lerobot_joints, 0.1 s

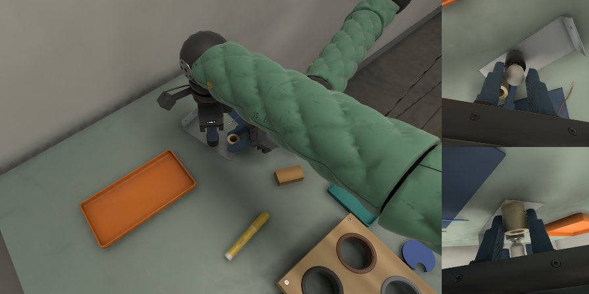R joints 21 7 -50 90 -16 -74 60, 761 79 23, 68 -8 -73, 11 99 0, 30. L joints 62 26 -88 81 66 -76 -123, 810 63 57, 0 0 -100, -1 -100 0, 30. Torso joints 944. Camera 813 428 586, -3 -51 -86, -100 9 -1
{"right_j1.pos": 20.6, "right_j2.pos": 7.3, "right_j3.pos": -50.3, "right_j4.pos": 90.2, "right_j5.pos": -16.4, "right_j6.pos": -74.1, "right_j7.pos": 59.8, "right_grip.pos": 27, "left_j1.pos": 62.1, "left_j2.pos": 26.3, "left_j3.pos": -88.5, "left_j4.pos": 81.0, "left_j5.pos": 66.3, "left_j6.pos": -75.6, "left_j7.pos": -123.1, "left_grip.pos": 27, "t1.pos": 944.5}

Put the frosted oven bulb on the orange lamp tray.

{"right_j1.pos": 20.7, "right_j2.pos": 7.2, "right_j3.pos": -50.4, "right_j4.pos": 90.1, "right_j5.pos": -16.5, "right_j6.pos": -74.2, "right_j7.pos": 59.7, "right_grip.pos": 0, "left_j1.pos": 62.8, "left_j2.pos": 26.3, "left_j3.pos": -89.6, "left_j4.pos": 81.1, "left_j5.pos": 67.1, "left_j6.pos": -75.0, "left_j7.pos": -134.1, "left_grip.pos": 27, "t1.pos": 944.3}
